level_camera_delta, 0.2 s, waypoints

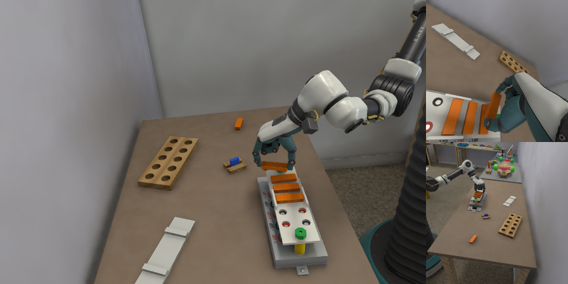R 99 528 684, 0 100 1, -95 0 31, 41, tips 16 8 124, 16 82 126, 6 45 63, -10 43 56, -22 42 51. Base. Camera 667, -6 55 83, 99 10 0

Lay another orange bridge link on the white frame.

R500500500500500500485t500518499i501482498m500500500r500500500l501499500 B500493521
